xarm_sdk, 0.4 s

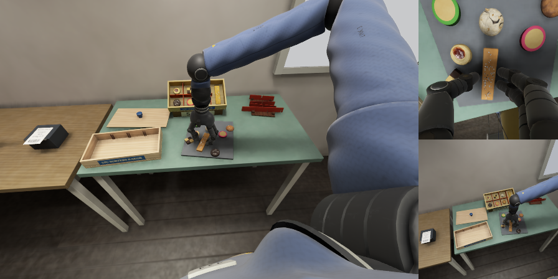R 664 -249 37, 0 0 -100, -67 -74 0, 36, tips 0 -30 176, 15 28 178, -15 28 178. Base. Camera 130 -40 632, 63 -29 -72, -42 -91 0
arm.set_servo_cartesian([664.4, -249.1, 37.2, 180.0, -0.1, -42.4])
arm.set_gripper_position(201)
arm.move_thumb(0.0, -30.1, 176.2)
arm.move_index(15.2, 28.4, 178.0)
arm.move_middle(-15.2, 28.4, 178.0)
base.move(0.0, 0.0, 0.0)

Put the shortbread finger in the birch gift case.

arm.set_servo_cartesian([664.1, -249.5, 31.6, 180.0, -0.2, -42.5])
arm.set_gripper_position(199)
arm.move_thumb(0.0, -28.8, 176.2)
arm.move_index(15.2, 26.5, 178.0)
arm.move_middle(-15.2, 26.5, 178.0)
base.move(0.0, 0.1, 0.0)
